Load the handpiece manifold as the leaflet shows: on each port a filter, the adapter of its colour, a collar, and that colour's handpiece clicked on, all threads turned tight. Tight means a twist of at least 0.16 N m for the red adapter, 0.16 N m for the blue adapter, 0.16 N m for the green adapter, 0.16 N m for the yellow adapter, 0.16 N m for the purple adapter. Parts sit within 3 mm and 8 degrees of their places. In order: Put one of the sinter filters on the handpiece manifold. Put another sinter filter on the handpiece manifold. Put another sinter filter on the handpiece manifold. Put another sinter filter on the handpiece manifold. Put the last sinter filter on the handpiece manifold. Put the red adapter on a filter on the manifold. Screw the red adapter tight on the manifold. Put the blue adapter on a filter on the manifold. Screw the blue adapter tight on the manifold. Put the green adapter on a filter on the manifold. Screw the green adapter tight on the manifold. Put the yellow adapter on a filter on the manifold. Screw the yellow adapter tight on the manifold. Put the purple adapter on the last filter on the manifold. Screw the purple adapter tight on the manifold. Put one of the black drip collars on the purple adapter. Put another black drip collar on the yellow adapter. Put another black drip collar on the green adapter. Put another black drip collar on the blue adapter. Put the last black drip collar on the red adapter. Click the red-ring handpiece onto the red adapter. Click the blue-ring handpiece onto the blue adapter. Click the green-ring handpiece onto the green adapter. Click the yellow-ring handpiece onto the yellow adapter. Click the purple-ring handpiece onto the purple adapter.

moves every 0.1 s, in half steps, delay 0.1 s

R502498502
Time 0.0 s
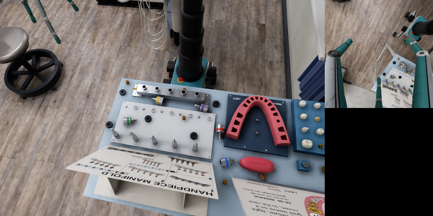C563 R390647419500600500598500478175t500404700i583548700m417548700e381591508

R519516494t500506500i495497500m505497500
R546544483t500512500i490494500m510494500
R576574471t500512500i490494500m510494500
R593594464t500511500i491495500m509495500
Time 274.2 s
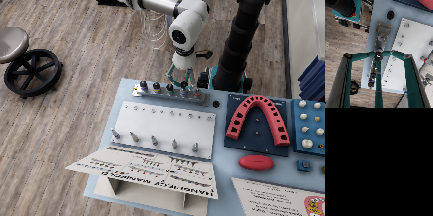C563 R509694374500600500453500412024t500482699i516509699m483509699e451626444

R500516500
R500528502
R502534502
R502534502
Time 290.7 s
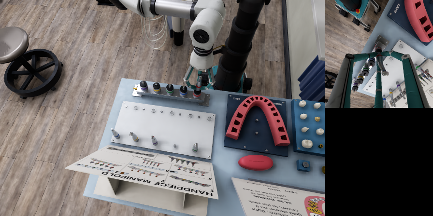C563 R524694371499600497483497401014t500487699i513506700m488507699e457630434

R502512502498500500500
R502510502
R502506502
hold
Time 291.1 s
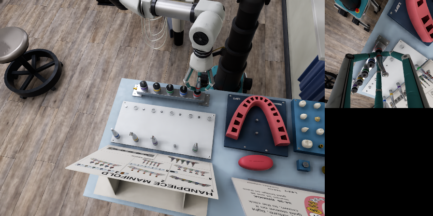C563 R523696371499600496483496401014t500487699i512506699m487507699e457631435

hold
hold
R504498501
R504502501t501510496i484491493m515492494
R504506501t501514495i480488491m521489492
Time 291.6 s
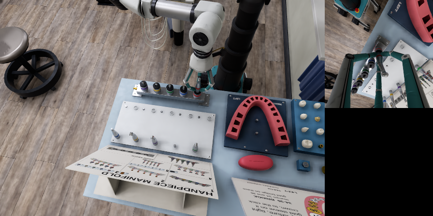C563 R523697371499600496483496402014t500487699i512506699m487507699e457631435

R502508502t501514495i480488491m522489491
R502510502t501514495
R502514502t501514495
R502516502t501514496i480490492
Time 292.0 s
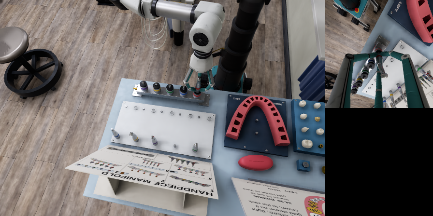C563 R524698371499600496483496402013t500488698i511505698m488507699e457631435

R502516502
R502516502
hold
R502506502t500514495m521488491
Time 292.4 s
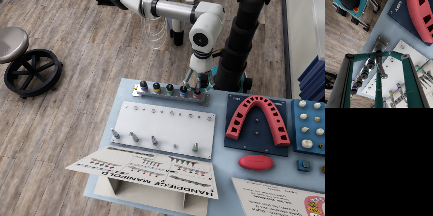C563 R524698371499600495483495402012t500488698i511504698m488507699e457632435

R502500502
R502500502
hold
hold
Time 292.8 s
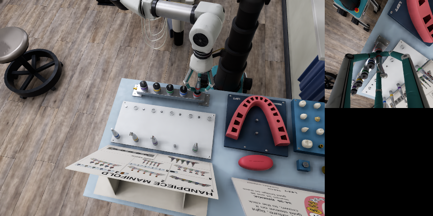C563 R523698371499600496483496402013t500487698i511504698m488507699e457631435

R502496502
R502492502
hold
hold
hold
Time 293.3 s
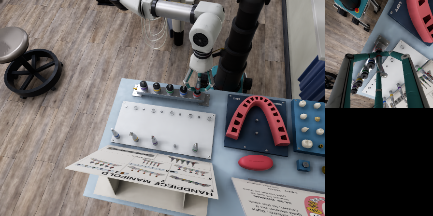C563 R523698371499600496483496402013t500488698i511504699m488507699e457631435

Rt500507498i490495496m511494496
R504494501500498500500t500499500i499500500m500500501
Ri501500500m499500500
Rt500499500i501501500m499501500
Rt500499500i502501500m499501499
R502496502t500498500i502502500m499501499
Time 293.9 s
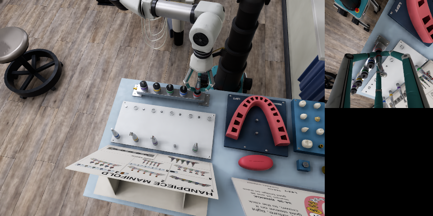C563 R524697371499600496484496401017t500485699i513505699m485508700e457631435

R502486502t500491500i508505500m493505499
R503470504500502500500t500490500i508506500m493505500
R503444506i507505500
R501422506t500497501
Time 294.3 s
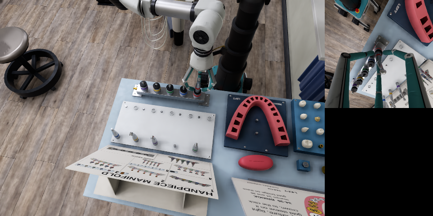C563 R524694371499600496484496401035t500476699i521511699m479512699e457630435

R498400502i501502500
R485394497
R446414476
R403446454502502500500
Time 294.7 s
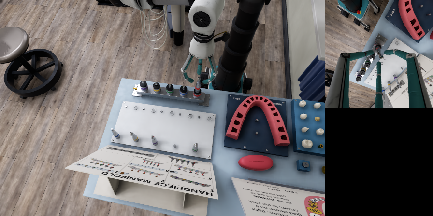C563 R522677371499600495483495402039t500474700i523513699m478513699e455624432

R369478436504502499500e470456536
R356496428
R351504425502502500500
R351506425
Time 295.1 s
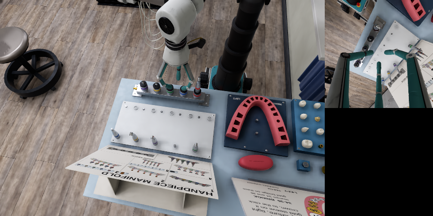C563 R499674359500600498482498402039t500474700i523513699m478513699e451617437

R351506425500502502500
R351506425
R353506425500502502500
R353508427
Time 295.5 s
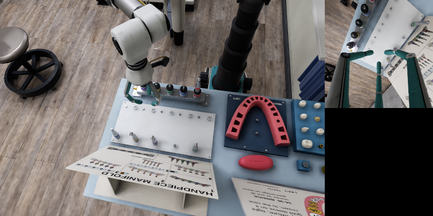C563 R472675346501600499481499402039t500474700i523513699m478513699e450615436

R353510427500502502500
R360520429e531490429
R391554444
R428590463
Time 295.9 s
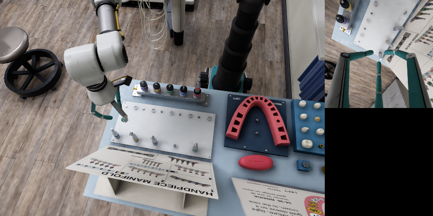C563 R446678333502600500480501402039t500474700i523513699m478513699e454613426

R466614484499500504500
R489618494
R502610500499500504500
R504596501
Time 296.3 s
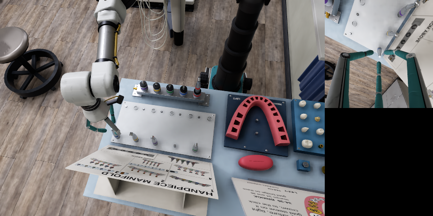C563 R439698329501600500480500402039t500474700i523513699m478513699e460618420

R504562501
hold
hold
hold
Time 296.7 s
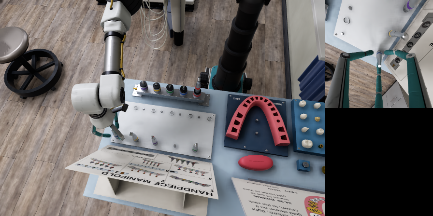C563 R439709329500600500480500402039t500474700i523513699m478513699e463624418

R503496504
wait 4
R503496504
hold
hold
R505506503
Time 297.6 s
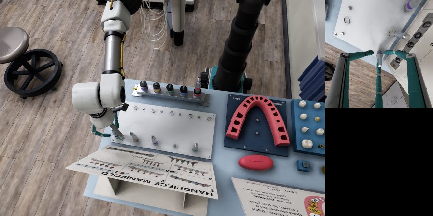C563 R439709329500600500480500402039t500474700i523513699m478513699e462624419

R505516503
R505524503
R502522502
R502514502
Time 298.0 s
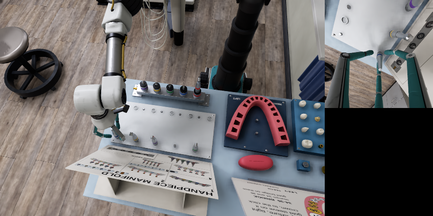C563 R439712329500600500480500402039t500474700i523513699m478513699e463625419

hold
hold
hold
Rt500506499i496498500m504498500
Rt500506499
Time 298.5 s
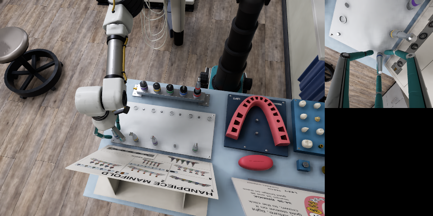C563 R439714329500600500480500402039t500474700i523513699m478513699e464626418

Rt500505500m504498500
Rt500504500i497498500m504497500
Rt500504500i497498500
Rt500504500i497498500m504498500
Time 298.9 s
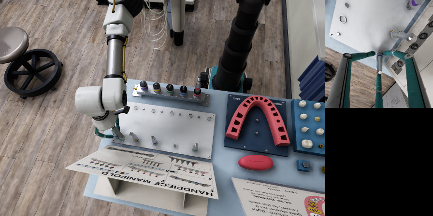C563 R439714329500600500480500402026t500482699i518511699m483510699e464626418

Rt500504500i497498500m504498500
Rt500504500i497498500m504498500
Rt500504500i497498500m504498500
Rt500504500i496498500m499500500
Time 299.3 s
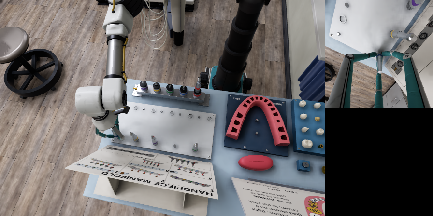C563 R439714329500600500480500402017t500487699i515508699m487508700e464626418

Rt500501499i498499499m503498499
Rt500505498i493496497m508495497
Rt500504498i494496497
Ri494497498m507496498
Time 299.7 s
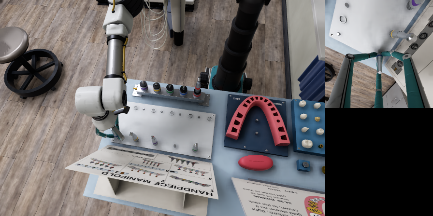C563 R439714329500600500480500402015t500488699i514508699m488507699e464626418

R503496504m506497498
hold
Rm507497498
hold
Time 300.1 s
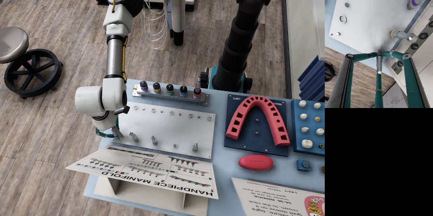C563 R439714329500600500480500402015t500488699i513508699m488507699e464626418

hold
R502484502
R502468502e495482497
R502442502
R507420505
R521398516
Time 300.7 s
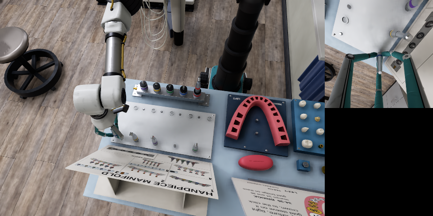C563 R439709329500600500480500402015t500488699i513508699m488507699e462624419

R544390528i494496498
R579410552t500505499i493495498m509497497
R612442572498500500500i492494497
R633472586t500506498m510496496e463498581
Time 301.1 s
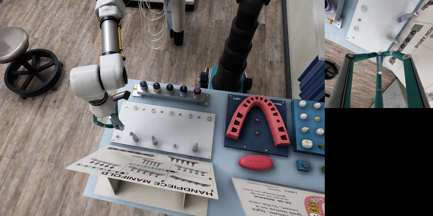C563 R446692333499600499480499402015t500488699i514508699m488507699e456619426

R638484591i491495497e469496573
R640490591500500498500m508495497e476496564
R642492591i490496497e482498552
R644494590499500496500
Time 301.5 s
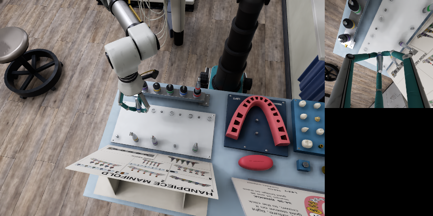C563 R468688348498600497480497402014t500488699i514507699m489507699e450618440

R642494591
R642494591500500498500
R635496588
R611510570
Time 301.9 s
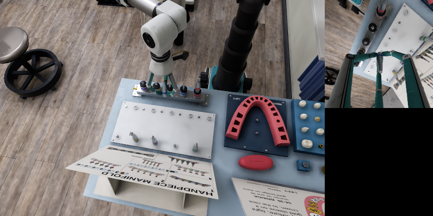C563 R490688362499600496480496402014t500488699i514508699m489507699e448619446

R579526550500500498500
R542526527
hold
hold
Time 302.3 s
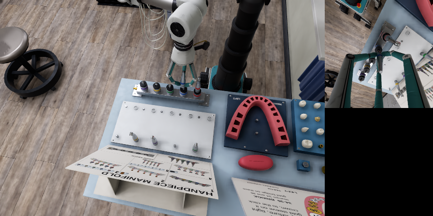C563 R508690374499600496480495402014t500488699i514508699m489507699e450623446

Ri491494497m509497497
hold
hold
hold
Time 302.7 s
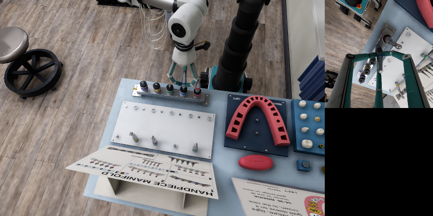C563 R509691374500600496480496402014t500488699i514507699m489507699e450623446

hold
hold
R502498502t500505499i490495496m508496497
hold
hold
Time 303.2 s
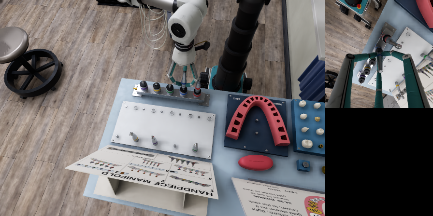C563 R509691374500600496480496402014t500488699i514507699m489507699e450623446

R502500500
R500504500
R500508502
R502510502
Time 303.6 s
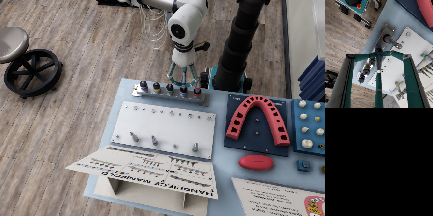C563 R509692374500600496480496402014t500488699i514507699m489507699e450624446

R503510504
R504510501
R502512502
R502512500
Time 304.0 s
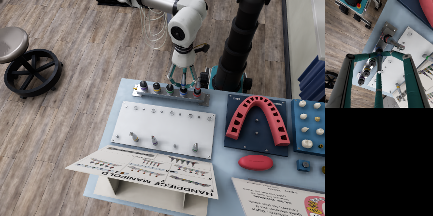C563 R509695374500600496480496402014t500488699i514507699m489507699e450624447

R502512502
R502508502t500506498i490496497
R502504502
hold
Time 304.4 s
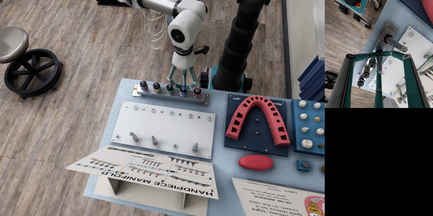C563 R509697374500600496480496402014t500488699i514507699m489507699e450625447

hold
R502500502
R502502502t500510496i485492494m514493494
R502506502t500514495i479489492m519490492
R502510502i479489491m520490492
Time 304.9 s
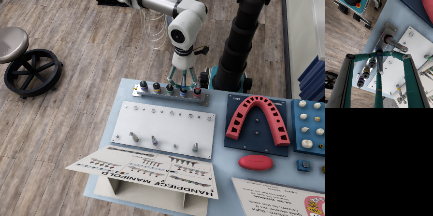C563 R509697374500600496480496402014t500489699i514508699m489507699e450626447

R502512502
R502516502
R502518502i480489492
R502518502
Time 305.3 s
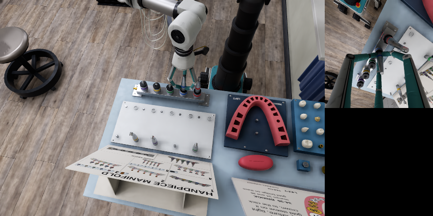C563 R509698374500600495480495402012t500489698i513508698m489506698e450626447

hold
Rt500514495m519489492
R502508502
R502502502
R502502502
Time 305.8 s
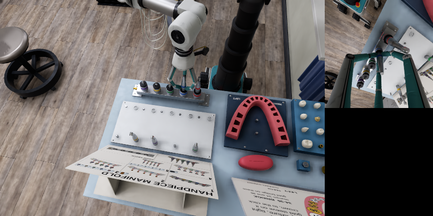C563 R509698374499600495480495402012t500489698i513507698m489505698e450626447

hold
hold
R502498502
R502492502
R502492502
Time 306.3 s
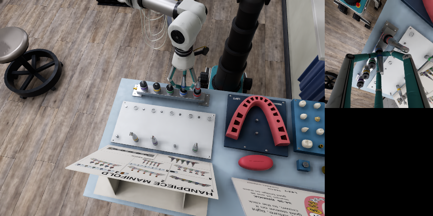C563 R509698374500600496480496402012t500489698i513507698m489505698e450626447

hold
hold
Rt500507498i490494497m510495497
R502494502500498500500t500499500i499500500m500499500
Ri501500500m499500500
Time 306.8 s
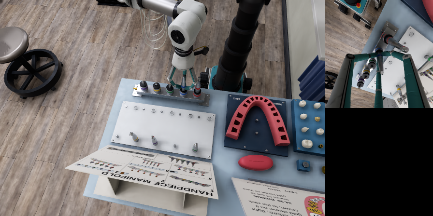C563 R509697374500600496480496402013t500489698i514507699m489506699e450626447

Rt500499500i501501500m499501500
Rt500499499i501501499m499501499
R504494501t500498499i502501499m498502499
R504486501t500490500i508505500m492505500
